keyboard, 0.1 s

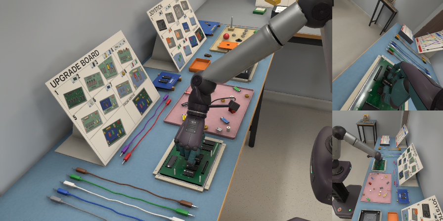R 66 679 703, 0 100 0, -40 0 -92, 9, tips 18 29 106, 18 63 108, 6 44 63, -10 43 56, -22 42 51. Base. Camera 693, -2 57 82, 100 3 0

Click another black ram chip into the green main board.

> d1 r2 s1 index -1 0 0 middle 0 0 3 ring 0 -3 2 little -1 -2 5
